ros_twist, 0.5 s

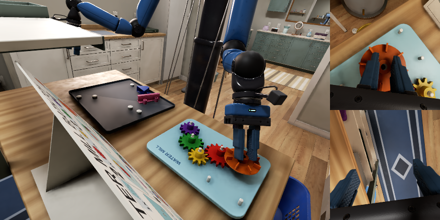R 489 -489 121, 17 -9 -98, -10 -99 7, 94. L 553 488 81, 43 38 -82, 66 -75 0, 23. Camera 938 516 377, -69 -51 -51, -64 76 9

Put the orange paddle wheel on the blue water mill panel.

right_twist: {linear: {x: 0.000, y: 0.000, z: 0.000}, angular: {x: 0.00, y: 0.00, z: 0.00}}
right_gripper: {position: 0.094}
left_twist: {linear: {x: 0.000, y: -0.001, z: -0.046}, angular: {x: 0.00, y: 0.00, z: 0.00}}
left_gripper: {position: 0.000}
